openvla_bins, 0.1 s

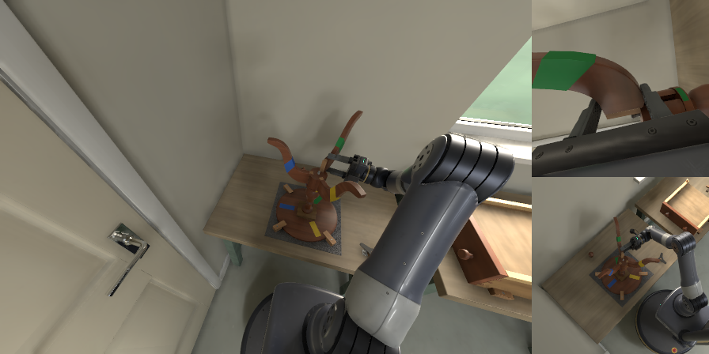R 244 -54 686, -89 -32 32, 6 63 78, 61. Base. Camera 785, 0 -67 -74

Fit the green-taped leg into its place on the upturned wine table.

128 129 129 128 128 128 120 128 128 128
